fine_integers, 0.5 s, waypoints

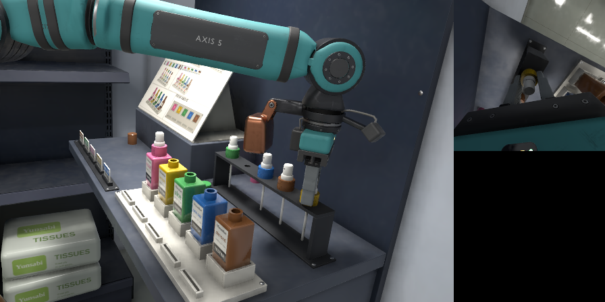R 905 -152 909, 0 0 -100, -50 -87 0, 31. Camera 650 -708 1165, 17 94 -31, 99 -15 9
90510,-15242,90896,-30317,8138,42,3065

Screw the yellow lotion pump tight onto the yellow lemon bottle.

90525,-15263,97847,-30314,8138,49,39
